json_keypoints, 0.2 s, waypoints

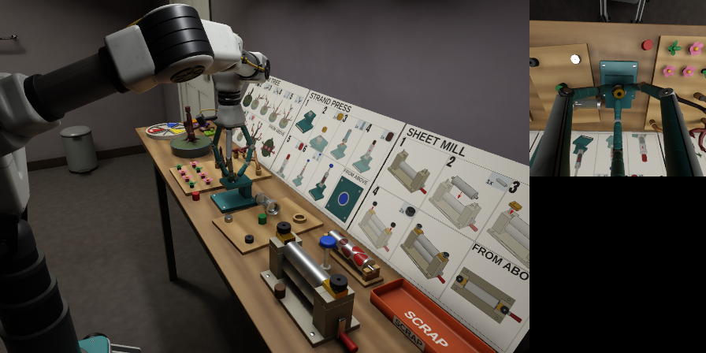R 565 13 91, 0 1 -100, 39 92 1, 26, tips 0 -19 199, 17 10 199, -17 10 199. Base. Camera 305 -928 533, 32 85 -42, 93 -36 0
{"arm": {"points": [565.2, 12.2, 210.8, 556.2, -8.5, 90.6, 574.5, 34.2, 90.9], "thumb": [0.0, -18.8, 198.9], "index": [17.4, 10.3, 199.0], "middle": [-17.2, 10.1, 199.0]}, "base": [0.0, 0.0, 0.000]}

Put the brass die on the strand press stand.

{"arm": {"points": [565.4, 12.5, 210.3, 550.7, -21.7, 90.1, 580.5, 48.0, 90.5], "thumb": [0.0, -33.7, 199.0], "index": [32.9, 19.0, 199.0], "middle": [-30.5, 17.7, 199.0]}, "base": [0.0, 0.1, 0.000]}
